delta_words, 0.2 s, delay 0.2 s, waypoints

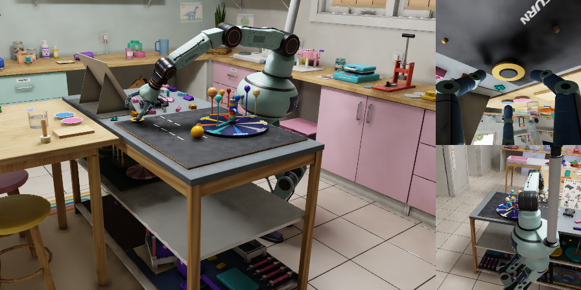R -359 515 1865, -55 83 11, -57 -27 -78, 87, tips 0 -52 147, 44 26 147, -45 26 147. Base. Camera 1331, 1 34 94, 100 -2 0

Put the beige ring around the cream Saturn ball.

R left 9 down 12 away 2 tipaway 0 open 1t500500500i500500500m500500500 B501500500
